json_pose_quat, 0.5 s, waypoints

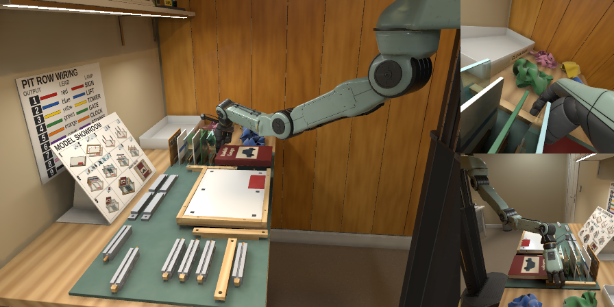R 688 -562 31, 20 1 -98, 3 -100 0, 12, tips 20 39 148, 31 70 150, 8 71 150, -14 48 79. Base. Camera 329 914 581, 19 -92 -36, -98 -19 -3
{"arm": {"position": [0.688, -0.562, 0.031], "rotation": [0.003, -0.995, -0.017, -0.101], "gripper": 0.012, "thumb": [0.020, 0.039, 0.148], "index": [0.031, 0.070, 0.150], "middle": [0.008, 0.071, 0.150], "ring": [-0.014, 0.048, 0.079]}, "base": [0.000, 0.000, 0.000]}

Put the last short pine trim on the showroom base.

{"arm": {"position": [0.688, -0.562, 0.053], "rotation": [0.003, -0.995, -0.016, -0.096], "gripper": 0.000, "thumb": [0.022, 0.062, 0.140], "index": [0.029, 0.058, 0.146], "middle": [0.007, 0.060, 0.145], "ring": [-0.014, 0.049, 0.072]}, "base": [0.000, 0.000, 0.001]}
